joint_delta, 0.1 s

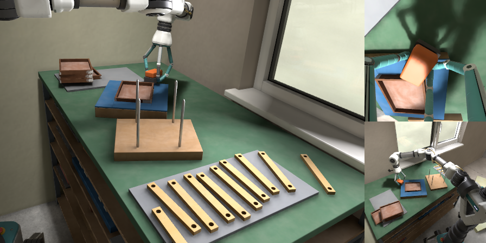R joints 107 79 -119 61 -76 87 -69, 448 -628 861, -13 13 -98, -66 -75 -1, 36, tips 0 -41 199, 5 15 194, -4 15 193. Torso joints 322. Base. Camera -809 -497 1290, 88 -18 -44, -16 -98 8

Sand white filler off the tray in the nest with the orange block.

R504520507559484495541485t500535491i490479493m503477495
